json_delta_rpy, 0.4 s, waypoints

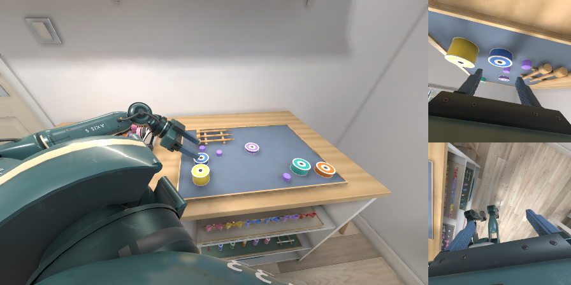R 379 -295 1107, 0 0 -100, 0 -100 0, 110. L 301 410 853, 60 -44 -67, 59 81 0, 72. Base. Head 49 37. Camera 87 65 1180, 53 60 -60, 75 -66 0

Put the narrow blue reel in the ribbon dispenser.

{"left": {"position": {"x": 2.8, "y": -6.6, "z": -47.4}, "rotation": {"roll": -0.1, "pitch": 0.5, "yaw": 0.3}}, "base": {"forward": -0.1, "left": -0.1, "turn_left": 0.0}}
